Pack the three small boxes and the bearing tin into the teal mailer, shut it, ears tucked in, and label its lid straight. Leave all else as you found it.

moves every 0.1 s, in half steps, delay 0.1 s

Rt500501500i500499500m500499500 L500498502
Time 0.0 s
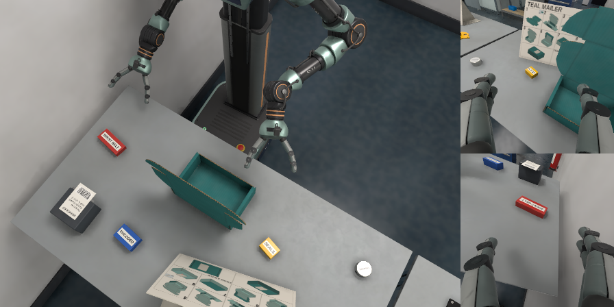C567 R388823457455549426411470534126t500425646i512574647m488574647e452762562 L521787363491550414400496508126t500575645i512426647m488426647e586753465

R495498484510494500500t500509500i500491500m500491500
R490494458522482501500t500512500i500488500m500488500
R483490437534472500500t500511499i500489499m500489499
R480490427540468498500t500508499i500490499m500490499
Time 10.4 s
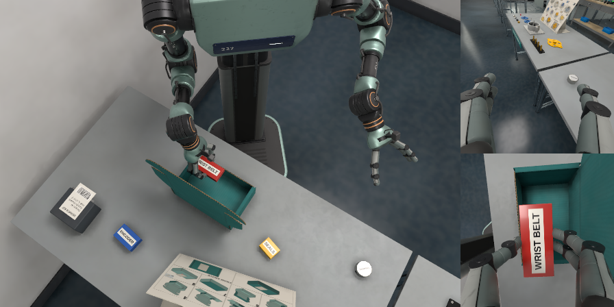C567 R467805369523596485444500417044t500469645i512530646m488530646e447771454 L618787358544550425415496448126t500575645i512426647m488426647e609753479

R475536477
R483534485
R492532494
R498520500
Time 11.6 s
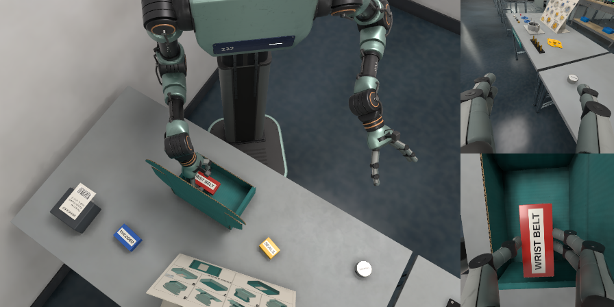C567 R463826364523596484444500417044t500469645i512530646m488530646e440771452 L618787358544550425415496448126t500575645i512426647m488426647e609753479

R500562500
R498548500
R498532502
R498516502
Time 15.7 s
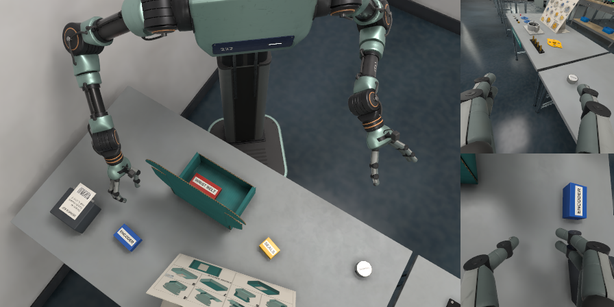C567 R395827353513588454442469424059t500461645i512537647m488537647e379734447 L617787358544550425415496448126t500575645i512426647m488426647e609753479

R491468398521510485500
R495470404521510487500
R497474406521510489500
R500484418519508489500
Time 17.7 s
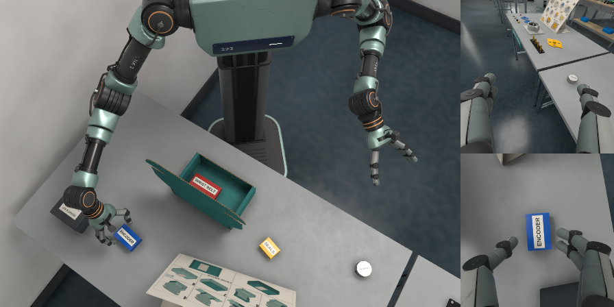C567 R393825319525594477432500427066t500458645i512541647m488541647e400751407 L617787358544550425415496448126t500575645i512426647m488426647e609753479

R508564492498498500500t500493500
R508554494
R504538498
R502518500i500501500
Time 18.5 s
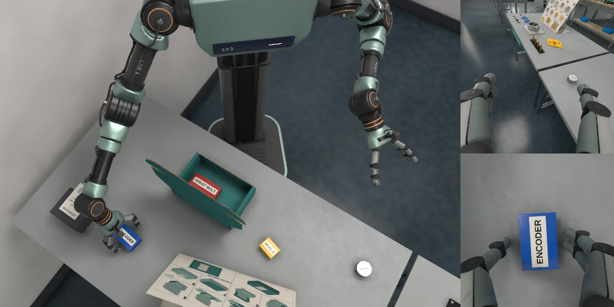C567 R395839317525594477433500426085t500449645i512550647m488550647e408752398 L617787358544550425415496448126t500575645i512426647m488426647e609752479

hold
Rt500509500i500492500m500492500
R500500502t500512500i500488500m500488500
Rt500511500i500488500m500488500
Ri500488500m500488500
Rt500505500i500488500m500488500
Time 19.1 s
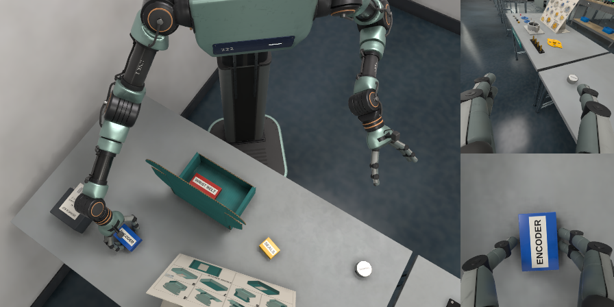C567 R395839317525594476433500426062t500460645i512539647m488539647e408752398 L617787358544550425415496448126t500575645i512426647m488426647e609753479

Rt500511500i500488500m500488500
Rt500512500i500495500m500495500
Rt500503499i500498499m500498499
Rt500508498i500493498m500492498
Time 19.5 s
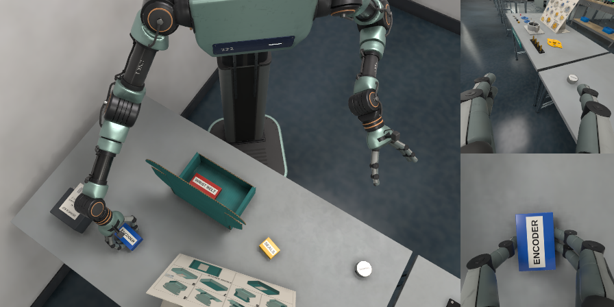C567 R395839317525594477433500426051t500464646i512532647m488532647e408752398 L617787358544550425415496448126t500575645i512426647m488426647e609753479

Rt500514497i500486497m500486497
Rt500516496i500486497m500486497
R500496500t500518496i500486497m500486497
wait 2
R500484502
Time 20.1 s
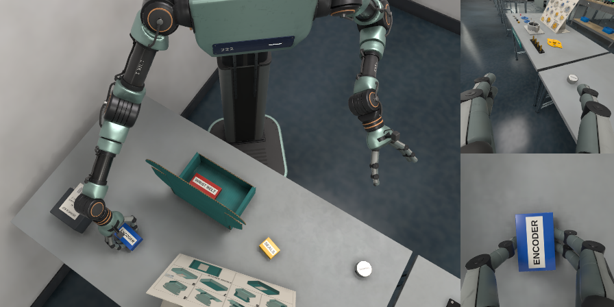C567 R394839317525594477433500426050t500464645i512531647m488531647e408752398 L617787358544550425415496448126t500575645i512426647m488426647e609753479

R500464504
R503448524502498496500
R509440556504494490500
R517452591505492482500
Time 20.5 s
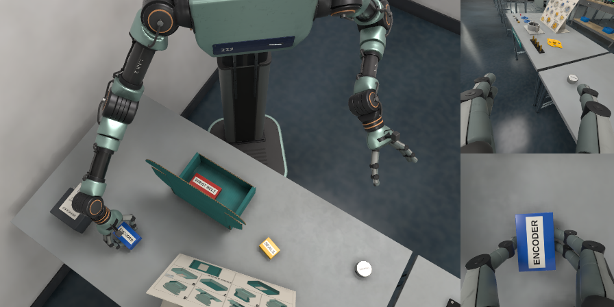C567 R395834318526594477433500426050t500464645i512531647m488531647e405753403 L617787357544550425415496448126t500575645i512426647m488426647e609752479

R526472617507490476500
R530490627509488474500
R532494627507486474500
R538496626507486474500
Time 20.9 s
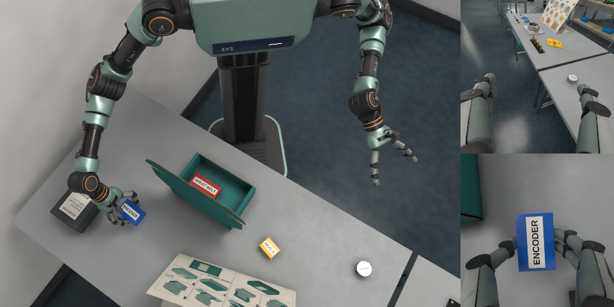C567 R399827339540590483439513422050t500464645i512531647m488531647e393751423 L617787358544550425415496448126t500575645i512426647m488426647e609752479

R544494624509488474500
R550490622509488476500
R556484617507486478500
R565478607507486482500
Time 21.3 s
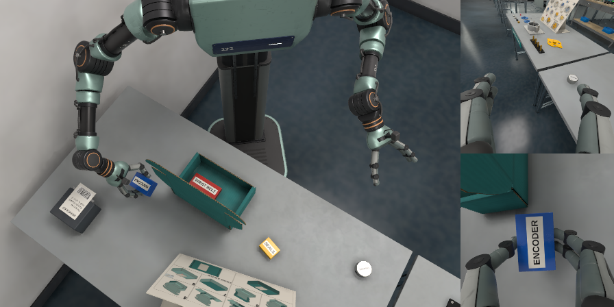C567 R408826365556583493450527418050t500464645i512531647m488531647e383742440 L617787357544550425415496448126t500575645i512426647m488426647e609753479

R577470596505488486500
R592460578504490494500
R605452553502492502500
R611450521498494510500
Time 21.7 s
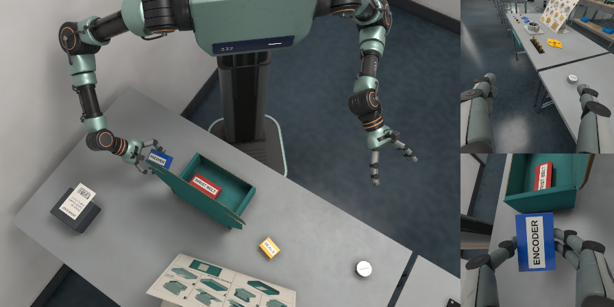C567 R424821384563578501459534415050t500464645i512531647m488531647e376729448 L617787358544550425415496448126t500575645i512426647m488426647e609753479

R610458491493500518500
R600466465489504523500
R578480448489508523500
R561490441487510523500
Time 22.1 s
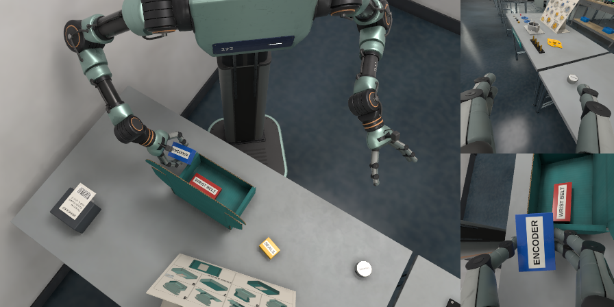C567 R445813384554584498457526413050t500464645i512531647m488531647e381736453 L617787358544550425415496448126t500575645i512426647m488426647e609753479

R553498441487510525500
R553502437487510525500
R551506435487510525500
R541512448491508520500
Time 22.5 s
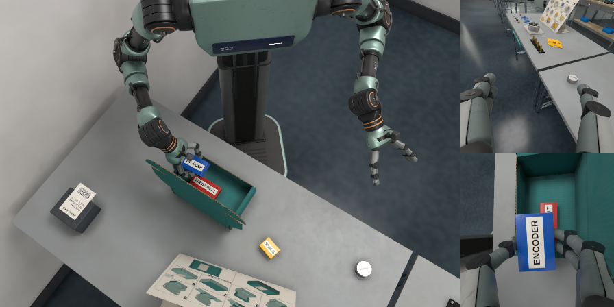C567 R457812372539591487448510415050t500464645i512531647m488531647e411762455 L617787358544550425415496448126t500575645i512426647m488426647e609753479

R528520465495506514500
R511520483
R500510496
R496502502498500500500
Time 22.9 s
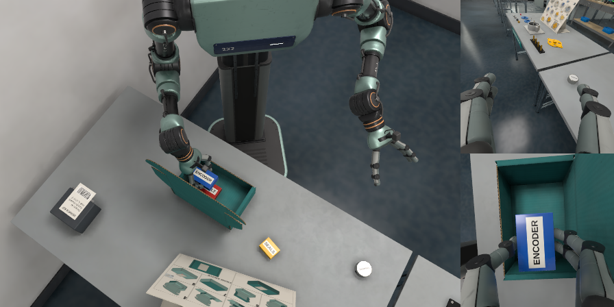C567 R464816363529594482444501417050t500464645i512531647m488531647e434771452 L618787357544550425415496448126t500575645i512426647m488426647e609753479

R498498502
R500498502
R498516502498500502500
R496542502
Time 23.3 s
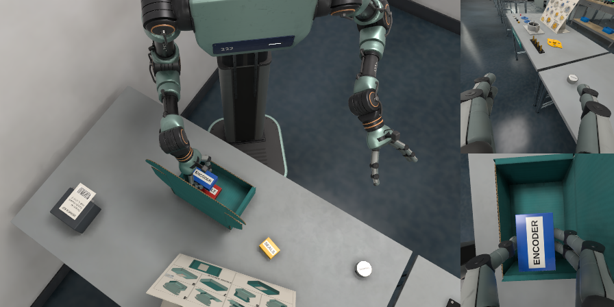C567 R463816363529594481444500417050t500464645i512531647m488531647e435771452 L617787358544550425415496448126t500575645i512426647m488426647e609753479

R494562504
R496566502
R498556502
R498542500
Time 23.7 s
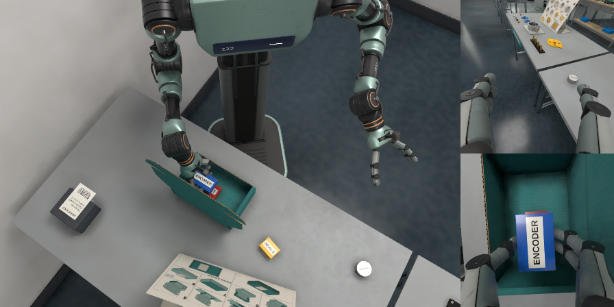C567 R463827363528594480444499417050t500464645i512531647m488531647e436771454 L618787358544550425415496448126t500575645i512426647m488426647e609753479

R498522500
hold
hold
hold
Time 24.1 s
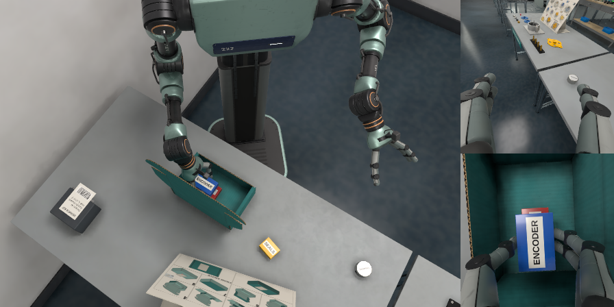C567 R463833363528594480444499417050t500464645i512531647m488531647e437771453 L618787358544550425415496448126t500575645i512426647m488426647e609753479

hold
hold
R498498502
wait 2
R498498502t500516496i500488497m500487497
Rt500507499i500494499m500494499
Rt500499500i500501500m500501500
Rt500498500i500502500m500502500
Rt500498500i500503500m500503500
Rt500497500i500504500m500504500
Rt500495500i500507500m500507500
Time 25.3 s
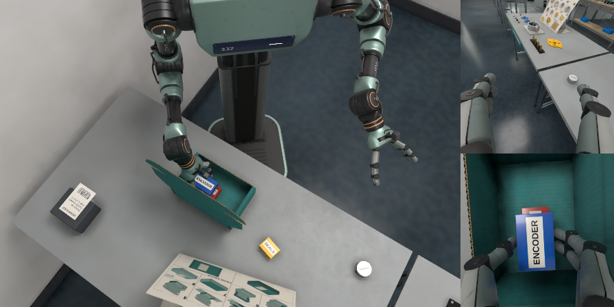C567 R463833363528594480444499417055t500461645i512533647m488533647e437771454 L618787358544550425415496448126t500575645i512426647m488426647e609753479

Rt500497500
Rt500499500
Rt500501500
hold
R500488502
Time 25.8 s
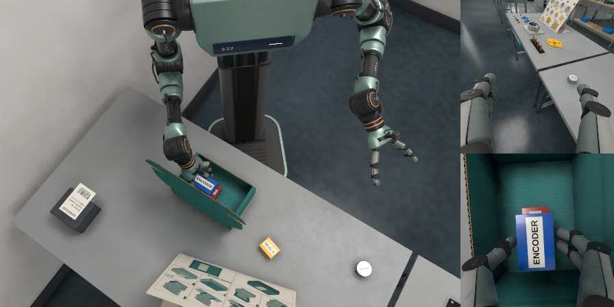C567 R462833363528594480444499417064t500458645i512539647m488540647e437771454 L618787358544550425415496448126t500575645i512426647m488426647e609753479

R500470502
R500454502
R500446504
R515438517498500498500
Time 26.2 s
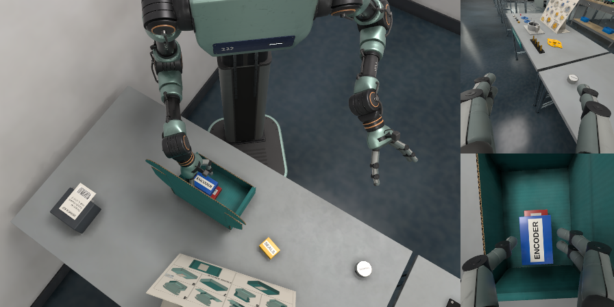C567 R463826364528594480444499417064t500459645i512539647m488540647e436771454 L618787358544550425415496448126t500575645i512426647m488426647e609753479

R536434534496502496500
R549442526492508490500
R552462495487510487500
R539478472487510487500
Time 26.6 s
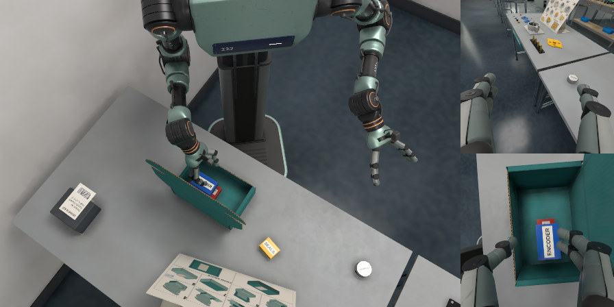C567 R470815368531592475441498419064t500459645i512540647m488540647e443769460 L618787358544550425415496448126t500575645i512426647m488426647e609753479

R522488461489508489500
R507494470494504492500
R499496486498502496500
R498498498
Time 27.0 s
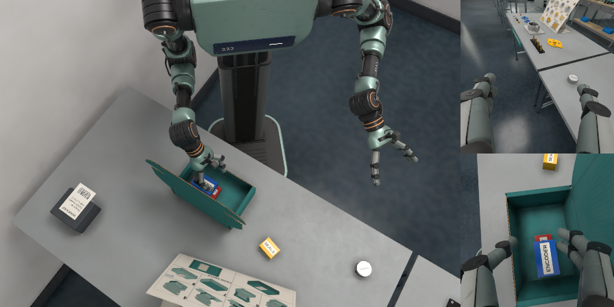C567 R475812361536588468437497422064t500459645i512540647m488540647e447770459 L618787357544550425415496448126t500575645i512426647m488426647e609753479

hold
hold
B499501496
B496503487
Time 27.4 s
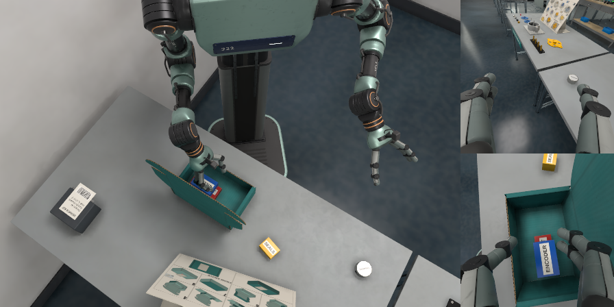C567 R475812361536588468437497422064t500459645i512540647m488540647e447770458 L618787358544550425415496448126t500575645i512426647m488426647e609753479

B493506475
B490508463
B487511452
B485513442
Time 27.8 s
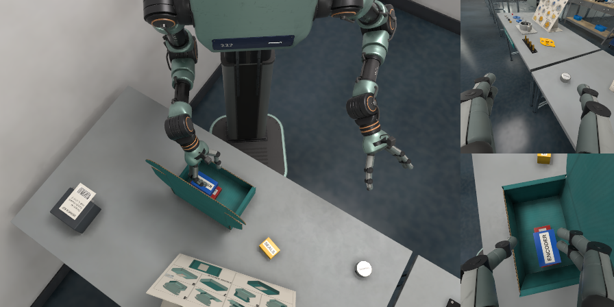C567 R469812367533588465431497428064t500459645i512540647m488540647e449770465 L611787352538550422411496455126t500575645i512426647m488426647e612753475

B483516434
B481517426
B479519420
B479519419
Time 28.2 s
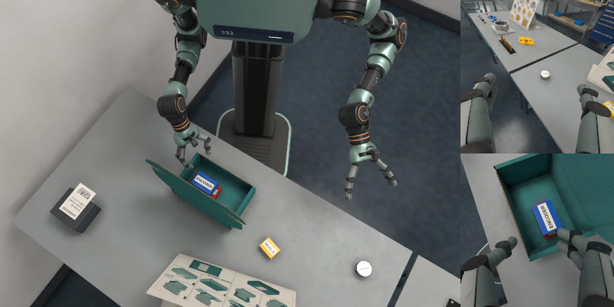C567 R458812383526588459418497442064t500459645i512540647m488540647e457770482 L594787341522550416404496473126t500575645i512426647m488426647e618753462

B479520418
B480519418
B480519422
B481518425
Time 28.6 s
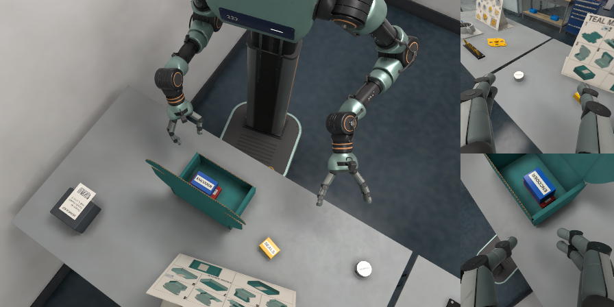C567 R449812405516588454407497463064t500459645i512540647m488540647e470770501 L572787333502550413400496496126t500575645i512426647m488426647e623753445

B482516431
B485513440
B487511450
B490509460
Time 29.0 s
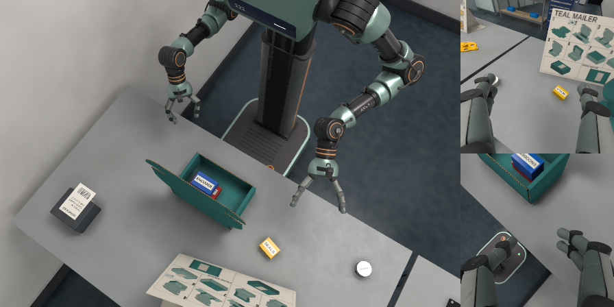C567 R446812424507588452402497481064t500459645i512540647m488540647e486770515 L553787329485550414401496514126t500575645i512426647m488426647e624753429

B493507472
B496504484
hold
hold
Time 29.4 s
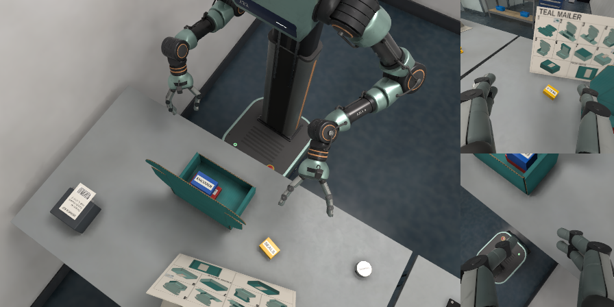C567 R446812431503588452401497488064t500459645i512540647m488540647e493770520 L546787329479550416402496521126t500575645i512426647m488426647e624753422

hold
hold
hold
hold
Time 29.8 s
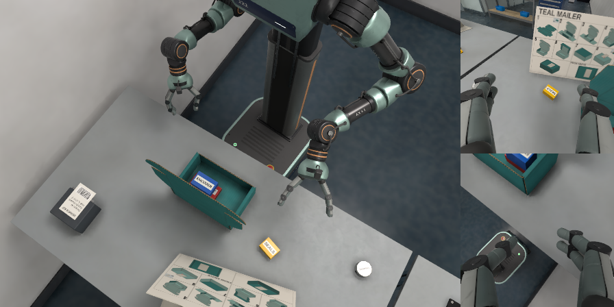C567 R445812430504588452401497488064t500459645i512540647m488540647e493770520 L546787329480550416402496521126t500575645i512426647m488426647e624753422

L485520487512512491500t500492500i500509500m500509500
L469540472523526483500t500488500i500512500m500512500
L456552460531534476500t500489500i500511500m500511500
L456556458533536476500t500491500i500511500m500511500
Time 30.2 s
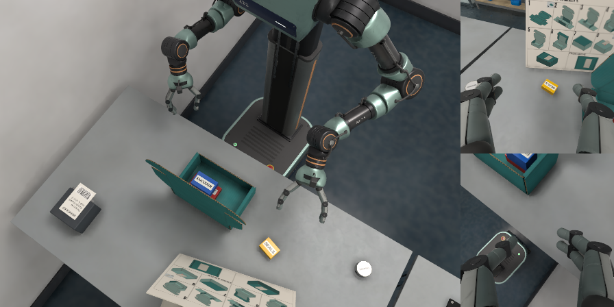C567 R446812431503588452401497488064t500459645i512540647m488540647e493770520 L542793325475560424405501532113t500566646i512436647m488436647e622754417

L454558456535538476500t500493500i500510500m500510500
L456554458535538476500t500494500i500504500m500504500
L456552460535538476500i500499500m500499500
L454554460535540476500t500497501i500506500m500506500
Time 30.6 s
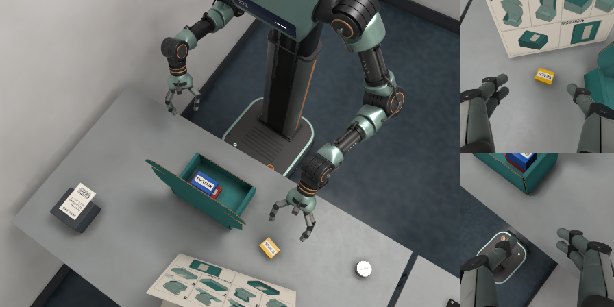C567 R445812430503588452401497488064t500459645i512540647m488540647e493770520 L533806316470580449417505556095t500557646i512445647m488445647e608760405

L456554462533538478500t500502500i500502500m500502500
L460554466529534481500t500499500
L475550479519522487500t500484499i500510500m500510500
L488542493510512494500t500498499i500500499m500500499
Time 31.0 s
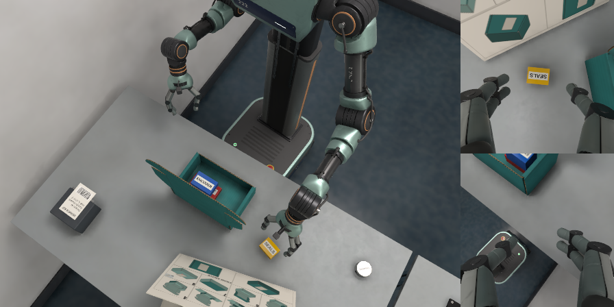C567 R445812430503588452401497488064t500459645i512540647m488540647e493770520 L524818309473593476434500575091t500556646i512447647m488447647e585762392

L500524502t500494500i500505500m500505500
L502506504t500506500i500495500m500495500
hold
hold
